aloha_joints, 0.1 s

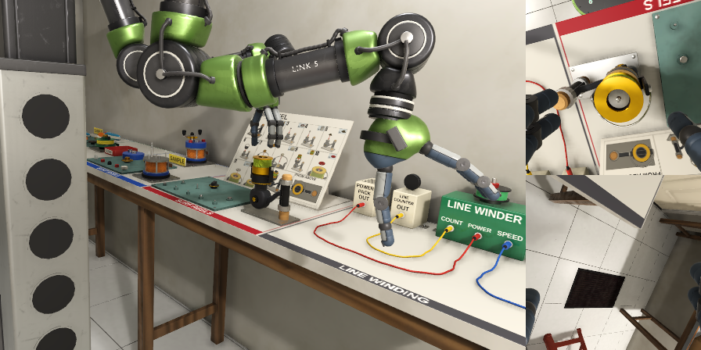R joints 61 -12 118 -8 -111 -2, 235 -555 185, 19 -55 -82, 46 -68 56, 126, tips 0 -75 146, 12 74 147, -12 74 147. L joints -33 14 92 -35 -113 -87, 478 7 196, -6 -10 -99, 31 94 -12, 95, tips 0 57 146, 12 -56 147, -12 -54 147. Torso joints 789. Base. Camera -327 -747 338, 72 67 -21, 69 -72 7
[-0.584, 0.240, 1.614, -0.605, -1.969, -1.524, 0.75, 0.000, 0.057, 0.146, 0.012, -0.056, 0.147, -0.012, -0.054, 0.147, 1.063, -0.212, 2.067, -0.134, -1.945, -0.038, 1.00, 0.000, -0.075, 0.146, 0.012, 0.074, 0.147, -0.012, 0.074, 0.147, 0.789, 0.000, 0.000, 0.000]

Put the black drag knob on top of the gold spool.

[-0.476, 0.215, 1.683, -0.453, -1.974, -1.538, 0.59, 0.000, 0.046, 0.146, 0.012, -0.045, 0.147, -0.012, -0.042, 0.147, 1.063, -0.212, 2.067, -0.134, -1.945, -0.038, 1.00, 0.000, -0.075, 0.146, 0.012, 0.074, 0.147, -0.012, 0.074, 0.147, 0.788, 0.000, 0.000, 0.000]
